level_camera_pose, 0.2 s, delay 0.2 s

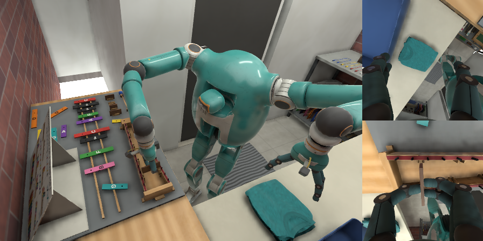R -69 724 543, 10 99 4, -43 1 90, 1, tips 0 -10 129, 12 8 130, -12 8 130. L 381 533 377, 0 100 0, -77 0 63, 126, tips 0 75 145, 12 -74 147, -12 -74 147. Base. Camera 1646, 5 65 76, 100 -8 0
R483681386510599504457501590001t500500500i500500500m500500500 L595633344500600500423500563126t500500500i500500500m500500500 B500500500

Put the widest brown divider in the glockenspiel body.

R483683386510599503457501590000t500509495i500493496m500491495
